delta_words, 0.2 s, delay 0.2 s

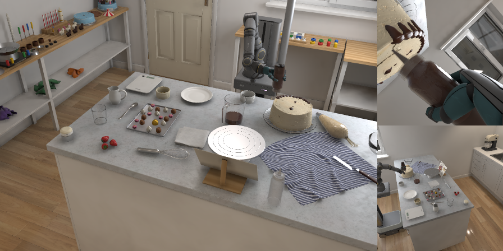R 509 921 1783, 28 5 -96, 96 0 28, 32, tips 13 17 104, 17 66 105, 3 58 105. Base. Camera 1162, 1 57 82, 100 -1 0

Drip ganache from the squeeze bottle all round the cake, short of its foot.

R right 0 tipaway 0 close 19t501521495i499487498m500492497 B500500500
